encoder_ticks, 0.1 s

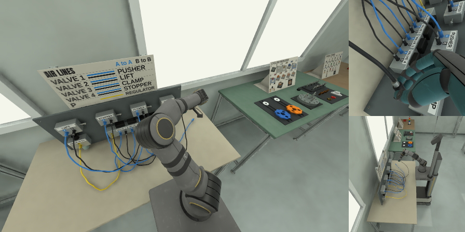R joints -44 42 -89 114 84 77 -156, 476 -120 242, 42 -33 -85, 34 92 -19, 9, tips 11 29 104, 19 50 106, 5 50 105. Torso joints 585. Base. Camera 13 127 758, 64 -28 -72, -40 -92 0
1547,2529,1030,3344,3003,2919,278,9,11,29,104,19,50,106,5,50,105,585,0,0,2048

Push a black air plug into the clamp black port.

1492,2565,1019,3317,3017,2868,207,0,15,46,98,18,38,102,5,44,103,586,0,0,2048
